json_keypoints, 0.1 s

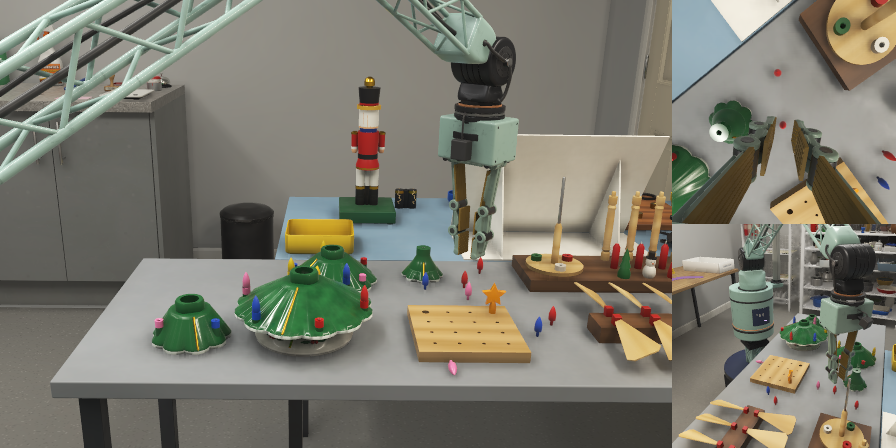R 1012 -172 89, 0 0 -100, -15 -99 0, 25. Base. Camera -134 -677 513, 78 55 -30, 58 -81 1
{"arm": {"points": [1011.9, -171.9, 209.3, 1015.1, -149.9, 89.3, 1008.5, -194.4, 89.4]}, "base": [0.0, 0.0, 0.000]}

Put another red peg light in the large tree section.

{"arm": {"points": [1012.4, -171.0, 183.3, 1015.6, -149.1, 63.3, 1009.0, -193.5, 63.4]}}
